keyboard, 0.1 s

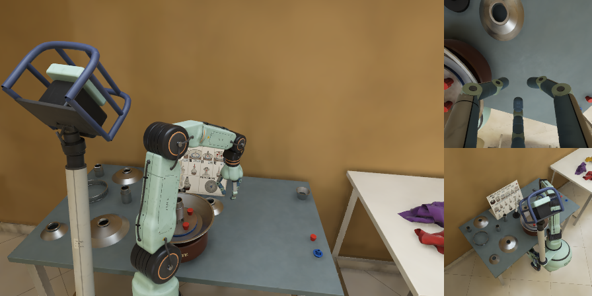R 64 726 960, -1 100 -1, 97 0 -24, 37, tips 0 -27 146, 23 13 147, -23 14 146. Base. Camera 913, 2 47 88, 100 -4 0

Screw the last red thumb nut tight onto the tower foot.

> d22 f7 w2 q3 x1
